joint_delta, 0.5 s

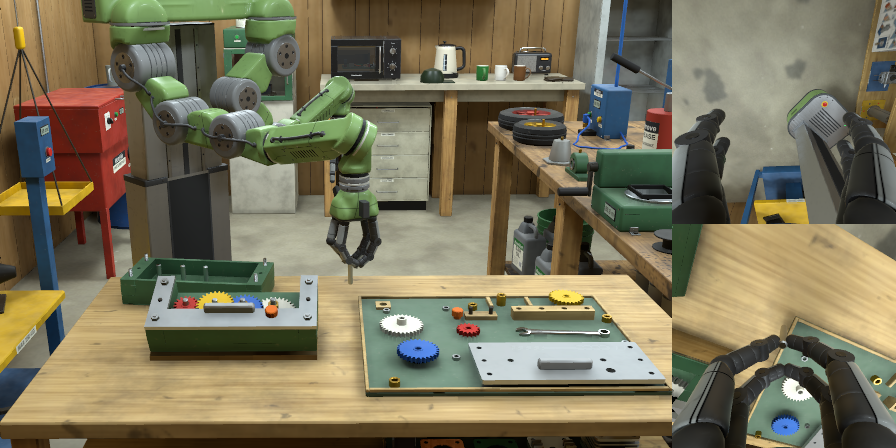R joints -9 46 28 28 135 127 74, 671 -104 970, 0 0 -100, 34 94 0, 4, tips 19 -11 145, 18 9 146, -18 5 144, -18 -6 143. L joints 92 -54 83 86 66 -155 105, 69 467 944, 0 0 -100, 66 -76 0, 126, tips 18 74 147, 18 -74 147, -18 -74 147, -18 74 147. Torso joints 737. Base. Camera 1629 -1118 1498, -67 67 -31, 71 70 0

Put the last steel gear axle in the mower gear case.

R499508492497503495503496t500511494i500483492m500487494r500513494 L496502500498498501503500 B428450500
